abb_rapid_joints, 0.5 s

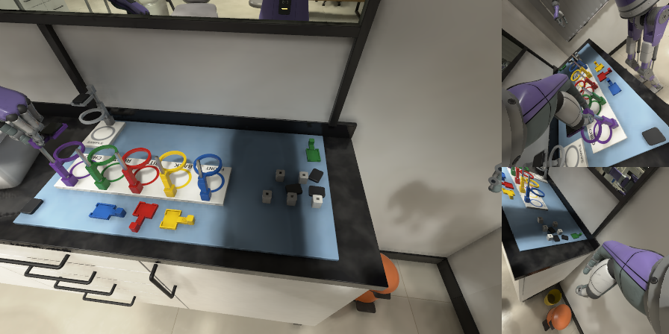R joints 67 105 -57 121 109 -49 -20, 345 -371 201, -1 0 -100, 84 54 0, 17, tips 15 25 125, 15 69 126, 6 44 74, -10 40 66. L joints 103 72 -94 52 129 -94 -110, 419 499 168, 11 0 -99, -2 100 -1, 3, tips 16 -33 124, 17 -57 125, 6 -45 63, -10 -43 56. Torso joints 518. Base. Head 6 49. Camera 107 8 496, 65 7 -75, 10 -99 0
T_ROB_R: MoveAbsJ [67.2,105.3,-57.3,120.7,108.8,-48.9,-20.0], vmax, fine, tool0;
T_ROB_R: g_MoveTo 16.5;
T_ROB_R: Set_thumb [14.9,24.8,124.9];
T_ROB_R: Set_index [15.1,68.7,125.6];
T_ROB_R: Set_middle [6.2,43.9,74.4];
T_ROB_R: Set_ring [-9.9,40.3,66.0];
T_ROB_L: MoveAbsJ [103.0,71.6,-93.8,51.8,129.3,-94.4,-110.3], vmax, fine, tool0;
T_ROB_L: g_MoveTo 3.1;
T_ROB_L: Set_thumb [16.0,-33.1,124.2];
T_ROB_L: Set_index [16.6,-57.5,125.5];
T_ROB_L: Set_middle [6.5,-44.9,63.1];
T_ROB_L: Set_ring [-10.1,-43.4,55.8];
Set_torso [517.6];
Set_base [0.0,0.0,0.0];
Set_head [5.9,48.8];

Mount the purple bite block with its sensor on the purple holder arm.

T_ROB_R: MoveAbsJ [67.2,105.3,-57.2,120.7,108.7,-48.9,-19.8], vmax, fine, tool0;
T_ROB_R: g_MoveTo 16.4;
T_ROB_R: Set_thumb [15.0,24.6,124.9];
T_ROB_R: Set_index [14.9,69.0,125.6];
T_ROB_R: Set_middle [6.1,43.9,74.2];
T_ROB_R: Set_ring [-9.9,40.3,66.1];
T_ROB_L: MoveAbsJ [102.2,71.4,-93.7,51.4,129.6,-94.0,-110.8], vmax, fine, tool0;
T_ROB_L: g_MoveTo 0.0;
T_ROB_L: Set_thumb [20.4,-54.2,116.2];
T_ROB_L: Set_index [19.7,-38.0,117.3];
T_ROB_L: Set_middle [6.4,-44.5,63.3];
T_ROB_L: Set_ring [-10.1,-43.5,55.8];
Set_head [5.8,48.7];
